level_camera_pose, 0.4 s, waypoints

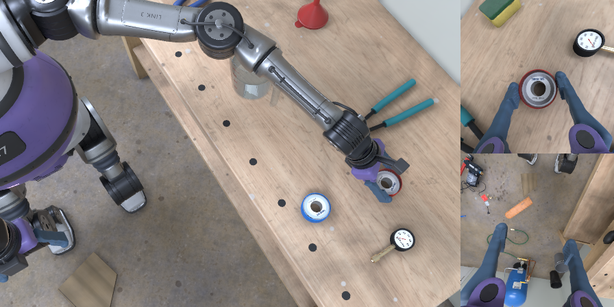R -353 801 130, 0 100 0, 85 0 53, 100. L 359 951 321, 62 75 -23, -36 1 -93, 63. Camera 984, 0 93 38, 100 0 0
R412700282500600500585500553100 L590738330562575477464501407063

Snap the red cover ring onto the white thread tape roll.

L590741330562575477464501407054
